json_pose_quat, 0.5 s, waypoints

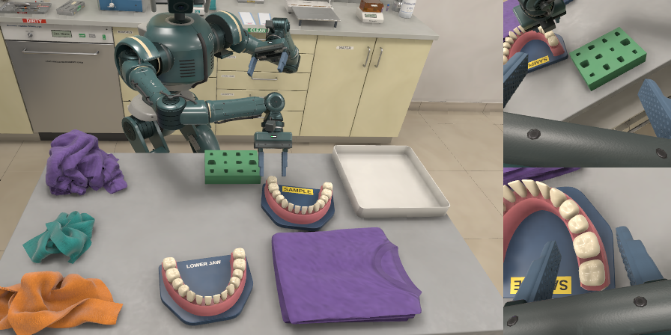R 621 -186 113, 45 -46 -77, -73 -69 -1, 56. L 372 73 276, 36 -82 -44, -90 -18 -39, 110. Base. Camera 1112 -986 870, -45 64 -62, 77 63 8
{"right": {"position": [0.621, -0.186, 0.113], "rotation": [0.128, 0.863, -0.375, 0.315], "gripper": 0.056}, "left": {"position": [0.372, 0.073, 0.276], "rotation": [0.182, 0.588, -0.613, 0.495], "gripper": 0.110}, "base": [0.000, 0.000, 0.000]}

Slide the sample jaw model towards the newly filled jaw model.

{"right": {"position": [0.620, -0.177, 0.104], "rotation": [0.127, 0.861, -0.380, 0.314]}, "left": {"position": [0.372, 0.073, 0.275]}}
